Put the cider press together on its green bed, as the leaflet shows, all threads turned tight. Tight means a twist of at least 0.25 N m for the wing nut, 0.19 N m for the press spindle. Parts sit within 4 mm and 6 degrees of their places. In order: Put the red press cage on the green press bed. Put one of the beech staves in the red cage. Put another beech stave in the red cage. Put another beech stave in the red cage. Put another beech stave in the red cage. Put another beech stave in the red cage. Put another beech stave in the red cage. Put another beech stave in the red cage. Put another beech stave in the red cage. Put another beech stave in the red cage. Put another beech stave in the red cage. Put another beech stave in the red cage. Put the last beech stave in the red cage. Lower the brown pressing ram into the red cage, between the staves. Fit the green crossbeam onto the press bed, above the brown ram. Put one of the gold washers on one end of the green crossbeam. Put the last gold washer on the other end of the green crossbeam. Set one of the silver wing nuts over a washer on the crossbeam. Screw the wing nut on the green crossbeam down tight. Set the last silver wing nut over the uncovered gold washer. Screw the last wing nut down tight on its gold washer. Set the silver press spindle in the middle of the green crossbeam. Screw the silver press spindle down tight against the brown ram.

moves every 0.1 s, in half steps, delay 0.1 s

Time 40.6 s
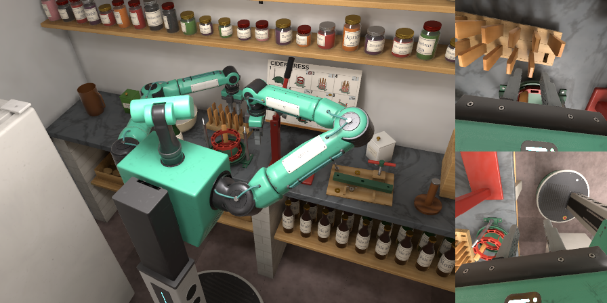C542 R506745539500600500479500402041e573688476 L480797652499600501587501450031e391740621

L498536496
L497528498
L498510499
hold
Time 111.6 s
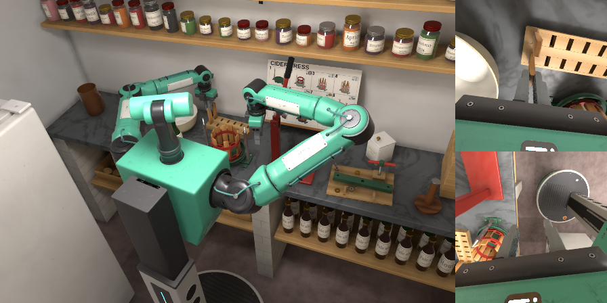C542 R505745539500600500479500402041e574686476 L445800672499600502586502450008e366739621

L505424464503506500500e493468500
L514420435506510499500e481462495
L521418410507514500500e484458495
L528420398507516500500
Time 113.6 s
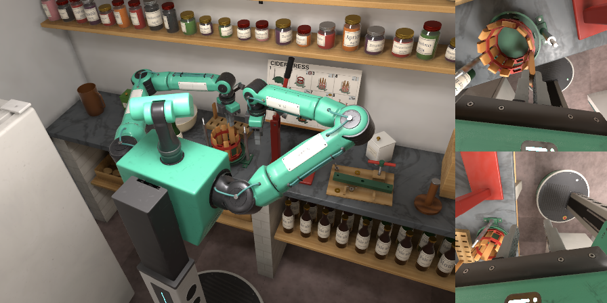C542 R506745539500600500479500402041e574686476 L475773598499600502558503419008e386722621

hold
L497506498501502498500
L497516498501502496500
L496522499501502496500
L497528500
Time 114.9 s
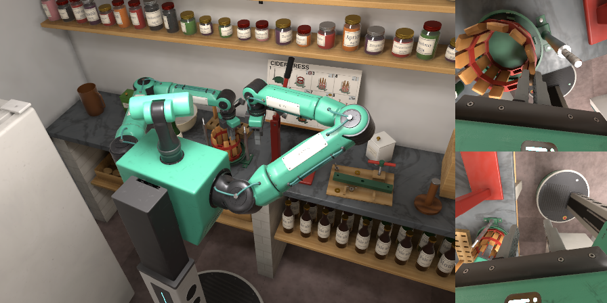C542 R506745539500600500479500402041e574686476 L475794598501600502557501418008e384733622

L497516500
hold
hold
hold
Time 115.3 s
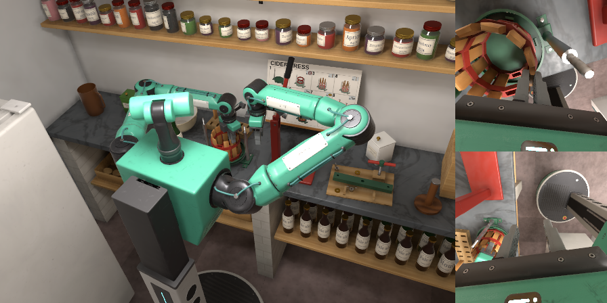C542 R506745539500600500479500402041e574686477 L475798598501600503557502418008e384735622

L497498500500500500513
hold
hold
hold
L498484499
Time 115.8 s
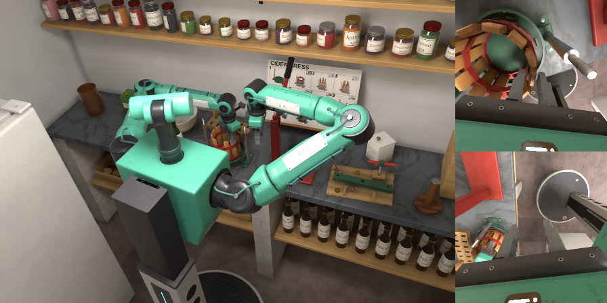C542 R506745539500600500479500402041e574686477 L475798599501600503557502418021e384735622

L498464499500498500500
L493448515501490498500
L486444542501478498500
L476454567500472500510
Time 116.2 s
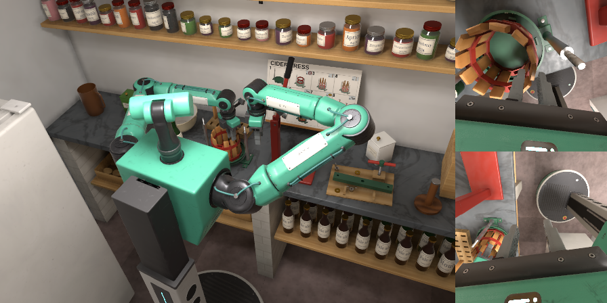C542 R506745539500600500479500402041e574686477 L475792600501600503559502420021e383732622

L470470588500474500500
L465488604497478500500e464496498
L461498614497480500500e467500497
L460504615499482502500e474506498
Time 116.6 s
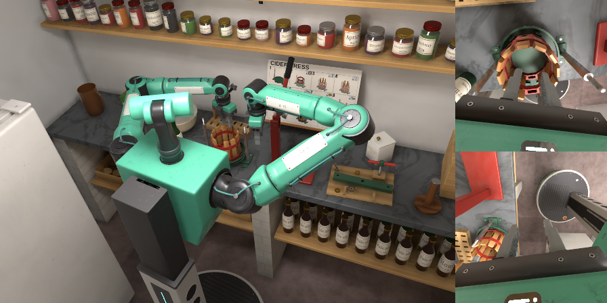C542 R506745539500600500479500402041e574686476 L469785618501600502573501432031e375730621

L461508616500484500500e483512499
L461516616500488500500e490514500
L460520618500488500500e497512500
L461524616502490501500e507512500
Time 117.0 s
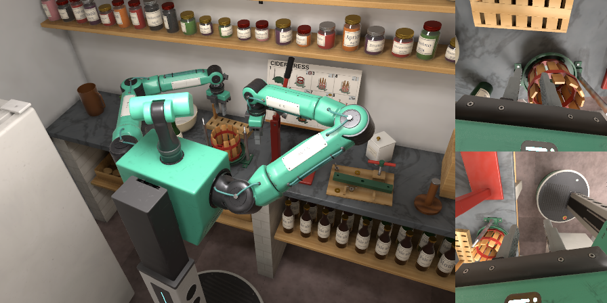C542 R505745539500600500479500402041e574686476 L462787643500600500581500441031e370731621

L464524616504490501500
L466528610504492501500
L469528602503492500500
L474526583503494500500
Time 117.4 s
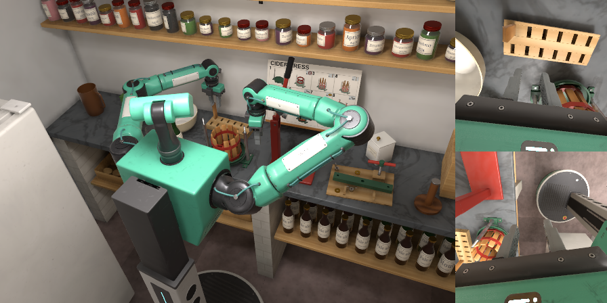C542 R505745539500600500479500402041e574687476 L455792667499600501585501447031e372734621

L481518561
L489510537
L497504513504500501500
hold
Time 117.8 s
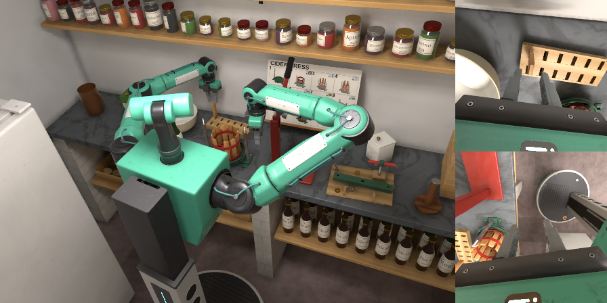C542 R505745539500600500479500402041e574686476 L451797682500600501586501449031e377737622

L500496497
L498496499500500500500
hold
hold
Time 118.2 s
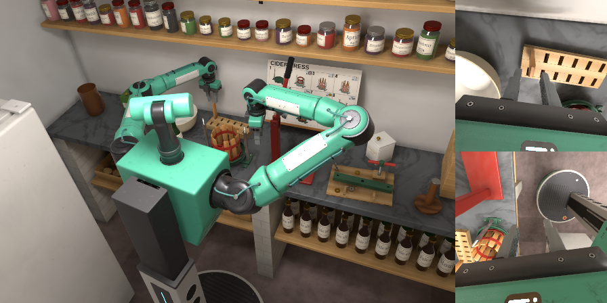C542 R505745539500600500479500402041e574686476 L451797682499600502586502450031e378737622

hold
hold
L501498496
hold
hold
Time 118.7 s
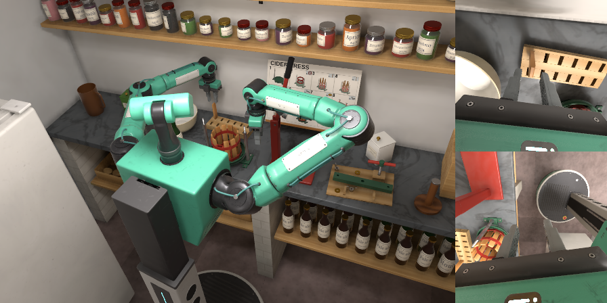C542 R505745539500600500479500402041e574686476 L451797682499600502586502450031e378737622

hold
L500512497
L501526498e514508501
L500532497
L500524497
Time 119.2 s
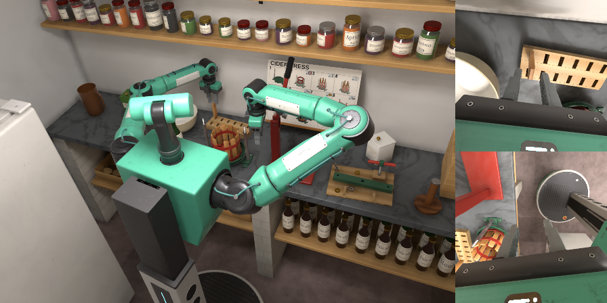C542 R505745539500600500479500402041e574686476 L451800682499600502586502450031e378738622

L500514497
L500502497
hold
L500496497500500500469
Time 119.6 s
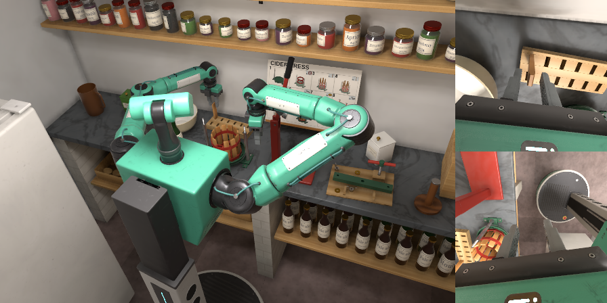C542 R505745539500600500479500402041e574686476 L451804682499600502586502449031e378740622

hold
L500498497
hold
hold
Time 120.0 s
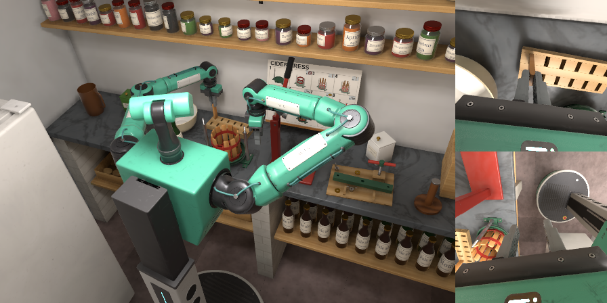C542 R505745539500600500479500402041e574686476 L451803682499600502586502449008e379740622

hold
L498474499
L498448496
L498432483500506500500
L496436462501514498500
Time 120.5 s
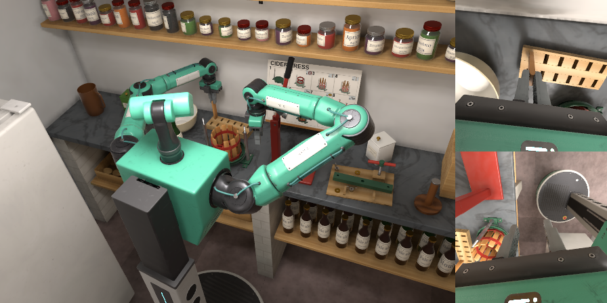C542 R505745539500600500479500402041e574686476 L451797682499600502586502449008e378738622

L495440431501524498500e455472496
L494446402501534498500e440472492
L495444385501542498500e442474491
L498438380503544500500
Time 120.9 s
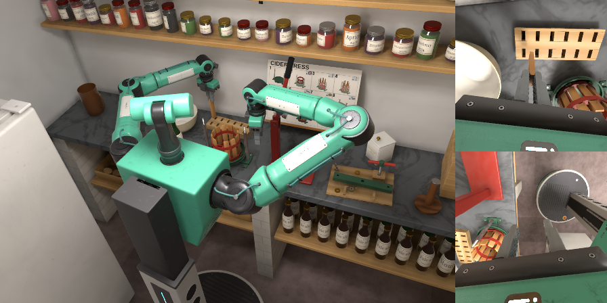C542 R505745539500600500479500402041e574687476 L450785666501600504575502433008e368732621

L504436380503544500500
L511432380503544502500
L516430381505546504500
L517430382504546505500e507466498
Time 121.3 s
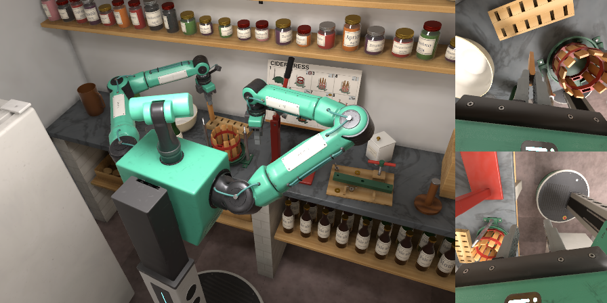C542 R505745539500600500479500402041e574686476 L450772642502600507550505413008e358726619

L520430382504548505500e518462499
L523432381502552507500e530458500
L527440379501558508500
L529454384500562507500
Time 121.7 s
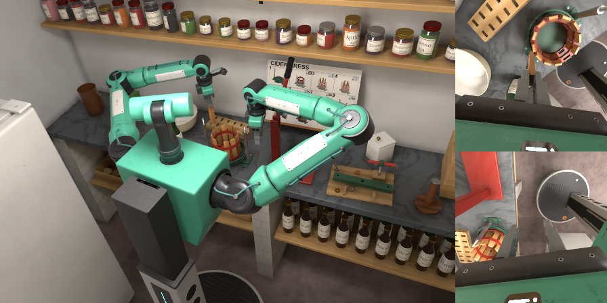C542 R505745539500600500479500402041e574686476 L454758618500599510516510402008e360719618

L527482402495560506500
L522514426492558504500
L516552449489552501500
L508578466487544500500e508542509
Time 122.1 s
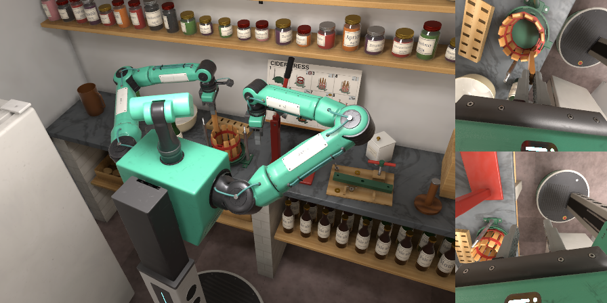C542 R506745539500600500479500402041e574686476 L459757600500600507473507404008e369716619

L503576482493526500500e502540507
L499556492498510499500e499532504
L498530496e498522503
Le499510502
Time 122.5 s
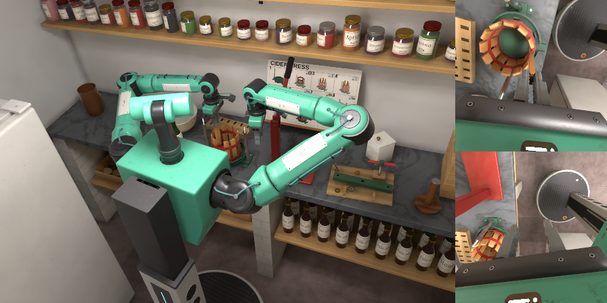C542 R505745539500600500479500402041e574686476 L460772597500600502458502409008e370724620

L500498497500500500500
hold
L498500499
L498508499
L500516497497500500500
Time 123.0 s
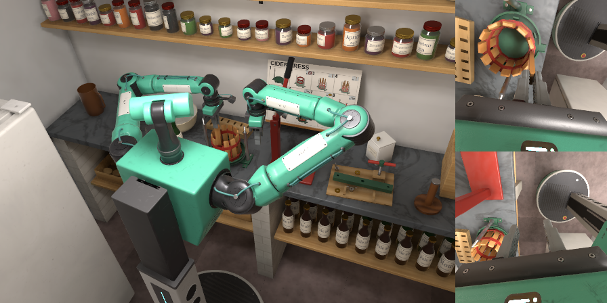C542 R506745539500600500479500402041e574686476 L460772597500600502458502409008e370725621

L500522497
L501528498
L500544500
L498558499e499524502
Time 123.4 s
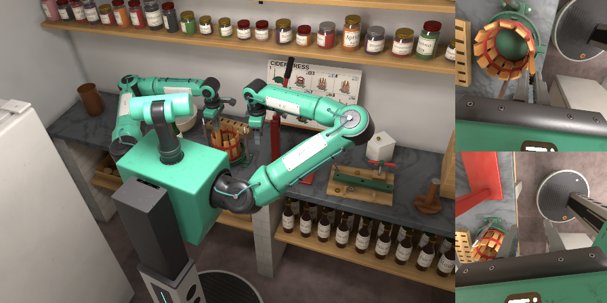C542 R506745539500600500479500402041e574686476 L460777597500600501458501409008e370728621

L497564498
L498560499
L498548499
L498536499
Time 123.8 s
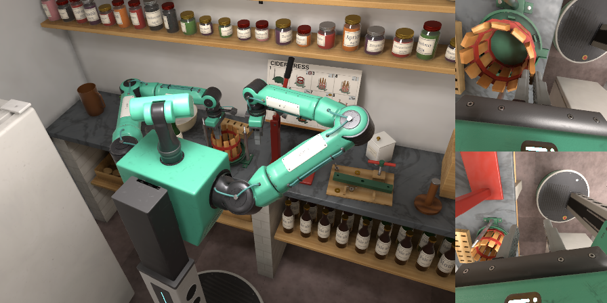C542 R506745539500600500479500402041e574687476 L460790597500600501458501409008e369733621

L498530499
L498526499
L498514499
L498504499
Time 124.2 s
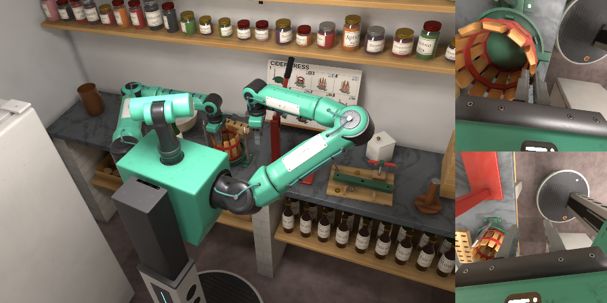C542 R506745539500600500479500402041e574687476 L460797597500600501458501409008e369737621

L498500499
hold
L498500499502500501513
hold
hold
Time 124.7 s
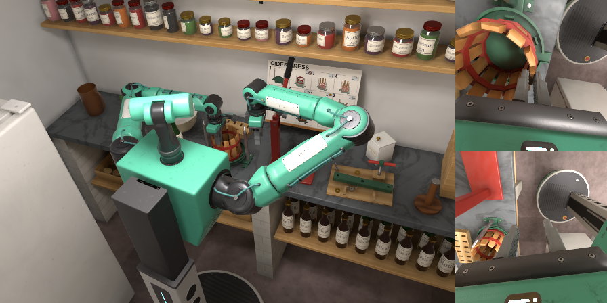C542 R506745539500600500479500402041e574687476 L460797597500600501458501409020e370737621

hold
R502500497 L500494497
R522504494 L498474496
R547512491500502500511 L498448493500502500500
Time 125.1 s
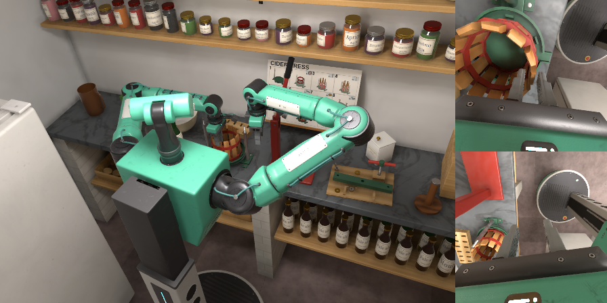C542 R506746539500600500479500402041e574687476 L460797597500600501458501409021e370737621

R579522485e533542444 L493418480498508499500
R605528482e538556428 L489398461498514499500
R619532480500502500500e536566420 L481390443500514500500
R624534479e529568419 L475396428500512500500
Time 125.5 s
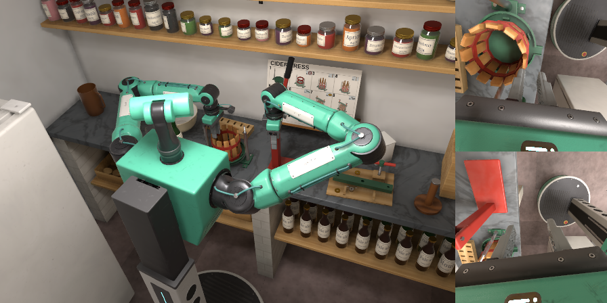C542 R524751536499600500478499403052e580695465 L458779592500600501452501412021e369730621

R626536481e521564423 L469400418500512500500
R625534482501502498500e515560428 L467402414500512500500
R625534482e509556439 L467402414500510500500
R625534482e504548445 L469404413498510499500
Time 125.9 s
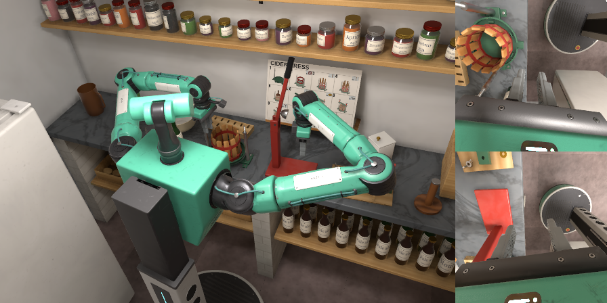C542 R550758532499600500476500403052e585709448 L452759576501600502445502417021e369718619

R626534481500502497500e502542454 L470408417497510500500e516434482
R625534482e501536463 L473416424499510502500
R625534482500502497500e499526472 L478432440499508502500
R625534482 L484454458499506502500
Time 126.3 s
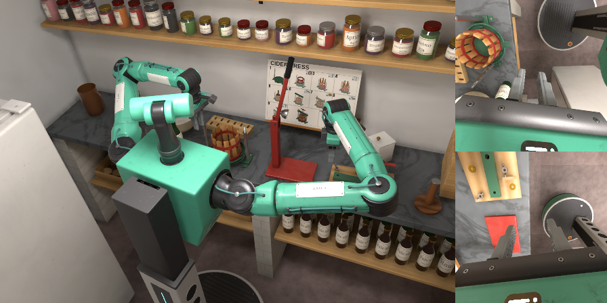C542 R577766528499600500475499403052e585719437 L446741560501600502439502421021e372704616

R626534483501502498500 L491476478497504500500
R625534485
R626534483500502497500 L497498500
R625532482500502497500
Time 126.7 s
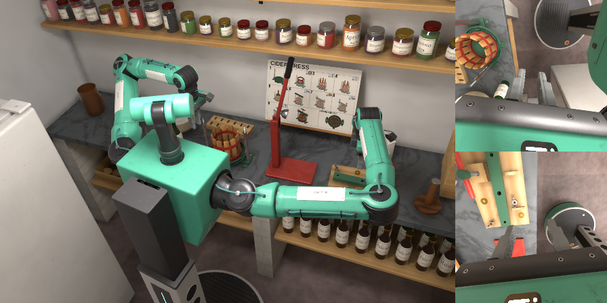C542 R603774524498600500474500403052e585723433 L445736556501600501437501422021e374699614

R625532482500502497500e507498528
R623532484e506490535
R625530485500502497500
R626532483
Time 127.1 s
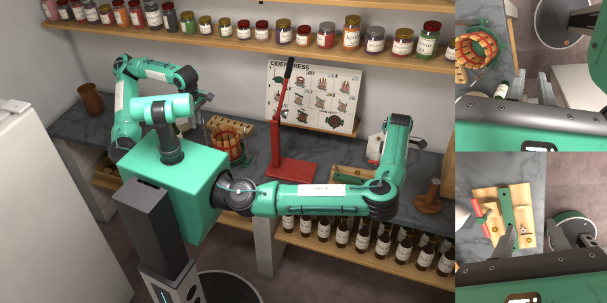C542 R629781520498600499473499404052e586724437 L445736556501600501437501422021e374699614

R626532483501502498500
R623532484
R612528485500502497500
R600524488
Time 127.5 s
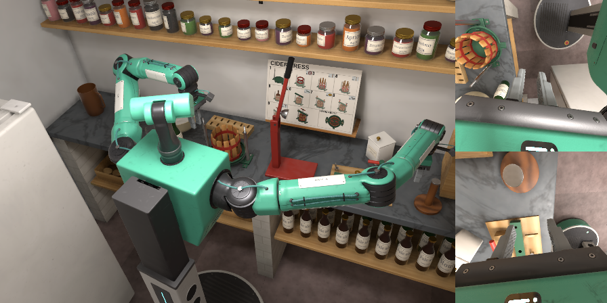C542 R656789516498600500472499404052e588725450 L445736556501600501437501422021e374699614

R582518492
R562514495
R534508498
hold
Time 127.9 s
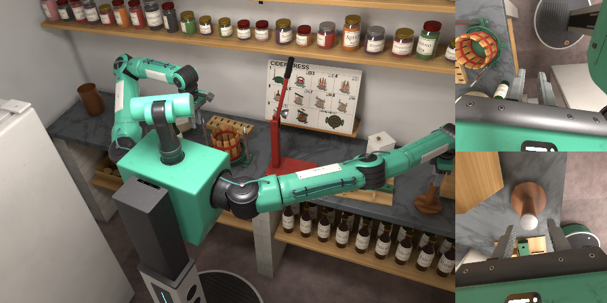C542 R672793514498600499471499404052e588732472 L445736556501600501437501422021e374699614

R497496500
hold
hold
hold
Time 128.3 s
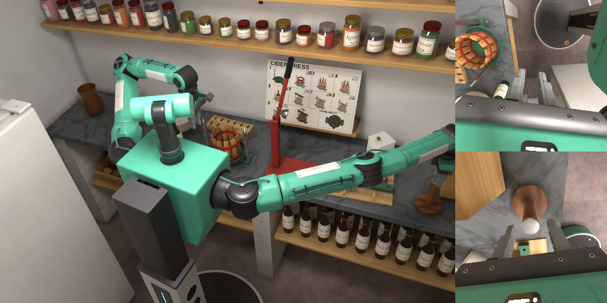C542 R673793514499600499471499404052e587733477 L445736556501600501437501422021e374699614

hold
L496500502
L494500501
L494500501
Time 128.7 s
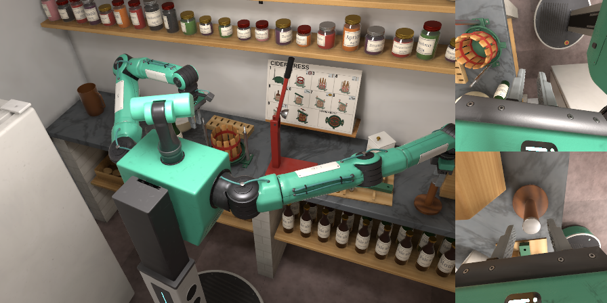C542 R673793514499600499471499404052e587733477 L445737556501600501437501422021e374699614

hold
hold
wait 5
R491512498501502498500
R487528500502502497500
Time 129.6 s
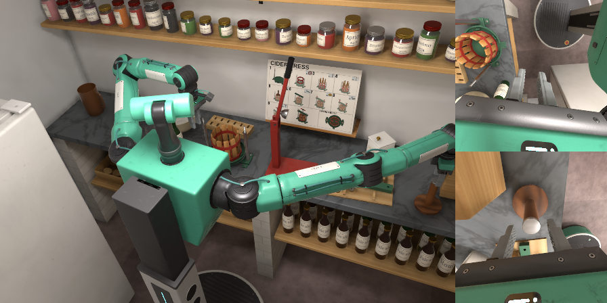C542 R673793514499600499471499404052e587733477 L445737556501600501437501422021e373700614

R490532500
R494526498
R496514499501500498500
hold
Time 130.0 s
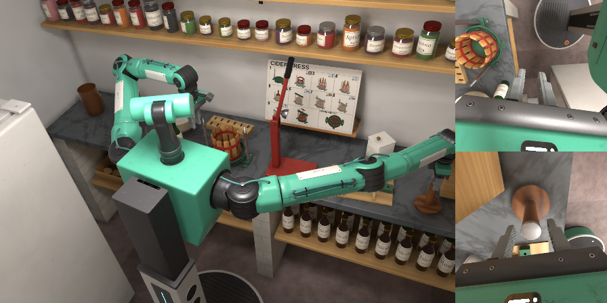C542 R672800514501600500470500405052e588735473 L445737556501600501437501422021e373700614

hold
R495496496500500500460
R495496496500500500460
R496498499500500500460
